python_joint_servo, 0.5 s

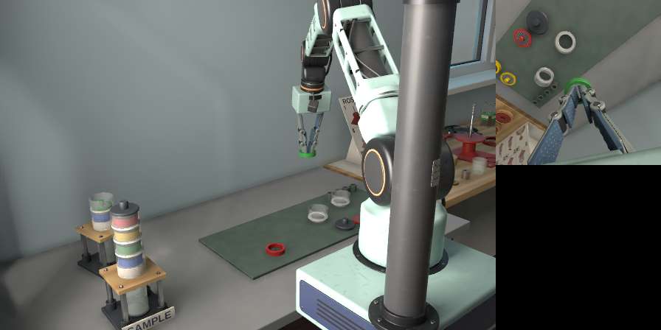R joints 24 46 -10 71 10 52 -11, 603 -332 990, 17 -9 -98, 43 90 0, 15. Torso joints 388. Base. Camera -412 620 1436, 76 -55 -34, -60 -80 -3
arm.servo_j([0.427, 0.799, -0.177, 1.245, 0.178, 0.915, -0.190])
arm.gripper.move(0.015)
torso.move(0.388)
base.move(0.000, 0.000, 0.000)

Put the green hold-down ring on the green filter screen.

arm.servo_j([0.245, 0.683, -0.147, 1.378, 0.128, 0.897, -0.124])
arm.gripper.move(0.014)
